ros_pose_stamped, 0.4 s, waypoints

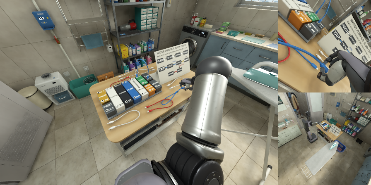R 410 -579 857, 3 -3 -100, 100 -5 3, 3, tips 14 27 90, 15 47 92, 5 38 53, -8 36 47. Base. Head -28 48. Camera 120 -40 1374, 59 -32 -74, -47 -88 0
pose: {position: {x: 0.4095, y: -0.5794, z: 0.8568}, orientation: {x: 0.725, y: 0.688, z: 0.002, w: 0.023}}
gripper: {position: 0.0027}
thumb: {thumb_x: 0.0142, thumb_y: 0.0274, thumb_z: 0.0901}
index: {index_x: 0.0154, index_y: 0.0473, index_z: 0.0922}
middle: {middle_x: 0.0055, middle_y: 0.0381, middle_z: 0.0531}
ring: {ring_x: -0.0084, ring_y: 0.0364, ring_z: 0.0470}
base: {forward: 0.0000, left: 0.0000, turn_left: 0.000}
head: {pan: -0.494, tilt: 0.836}

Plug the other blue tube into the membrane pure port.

pose: {position: {x: 0.4194, y: -0.5554, z: 0.9564}, orientation: {x: 0.718, y: 0.655, z: 0.179, w: -0.150}}
gripper: {position: 0.0000}
thumb: {thumb_x: 0.0170, thumb_y: 0.0444, thumb_z: 0.0807}
index: {index_x: 0.0191, index_y: 0.0306, index_z: 0.0809}
middle: {middle_x: 0.0055, middle_y: 0.0379, middle_z: 0.0532}
ring: {ring_x: -0.0084, ring_y: 0.0358, ring_z: 0.0474}
head: {pan: -0.492, tilt: 0.836}
